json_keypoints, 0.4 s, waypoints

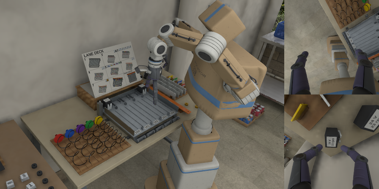R 39 -801 82, -6 -25 -97, 97 -23 0, 49, tips 0 -33 146, 0 33 146. L 394 112 430, 0 0 -100, 0 -100 0, 126, tips 0 75 146, 0 -74 147. Base. Camera 728 1105 1105, -24 -80 -55, -97 22 9
{"right": {"points": [45.5, -770.8, 198.0, 5.1, -793.2, 82.0, 72.6, -808.9, 82.2], "thumb": [0.0, -33.2, 146.2], "index": [0.0, 32.7, 146.1]}, "left": {"points": [394.1, 111.6, 550.0, 393.8, 38.7, 429.9, 393.9, 184.8, 430.2], "thumb": [0.0, 74.6, 146.0], "index": [0.0, -74.0, 146.6]}, "base": [0.0, 0.0, 0.000]}

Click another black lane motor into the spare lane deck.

{"right": {"points": [44.4, -769.8, 170.4, 4.0, -792.1, 54.3, 71.4, -807.8, 54.5], "index": [0.0, 32.7, 146.0]}, "left": {"points": [394.1, 111.0, 550.0, 393.8, 38.3, 429.9, 393.9, 184.4, 430.2]}, "base": [-0.1, -0.2, 0.001]}
